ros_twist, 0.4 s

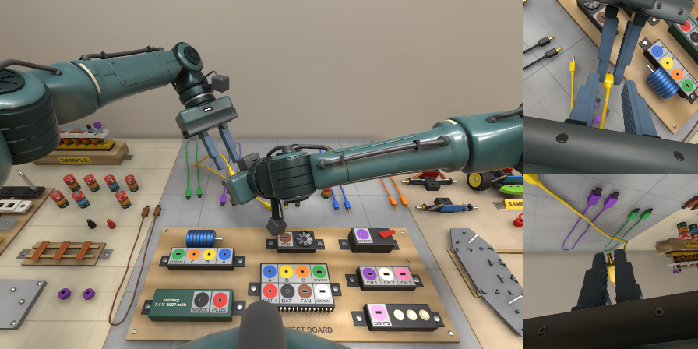R 501 53 912, 61 47 -64, -61 79 0, 10. L 524 72 949, -50 -40 -76, -62 78 0, 26. Base. Head 0 43. Camera 112 0 1294, 73 0 -68, 0 -100 0

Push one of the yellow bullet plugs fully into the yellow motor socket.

right_twist: {linear: {x: 0.000, y: 0.000, z: 0.000}, angular: {x: 0.00, y: 0.00, z: 0.00}}
right_gripper: {position: 0.000}
left_twist: {linear: {x: -0.011, y: -0.010, z: -0.048}, angular: {x: 0.00, y: 0.00, z: 0.00}}
left_gripper: {position: 0.026}
cmd_vel: {linear: {x: 0.000, y: 0.000}, angular: {z: 0.000}}
head: {pan: 0.00, tilt: 0.00}
